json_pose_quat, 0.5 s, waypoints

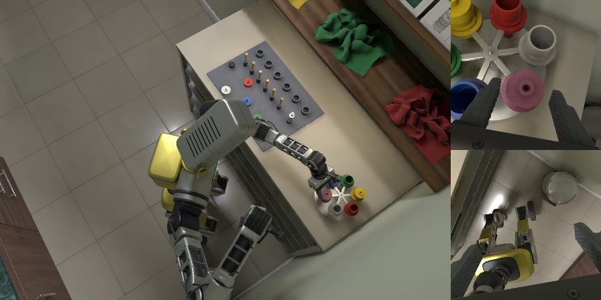R 281 -189 473, 0 0 -100, 0 -100 0, 110. L 581 92 121, 47 -33 -82, -58 -81 -1, 58. Base. Camera 218 -345 1666, -7 32 -95, 97 24 1
{"right": {"position": [0.281, -0.189, 0.473], "rotation": [0.000, -1.000, 0.000, 0.000], "gripper": 0.110}, "left": {"position": [0.581, 0.092, 0.121], "rotation": [0.089, 0.908, -0.291, 0.289], "gripper": 0.058}, "base": [0.000, 0.000, 0.000]}

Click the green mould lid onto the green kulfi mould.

{"right": {"position": [0.280, -0.189, 0.473]}, "left": {"position": [0.432, 0.214, 0.111], "rotation": [0.076, 0.920, -0.248, 0.293]}}
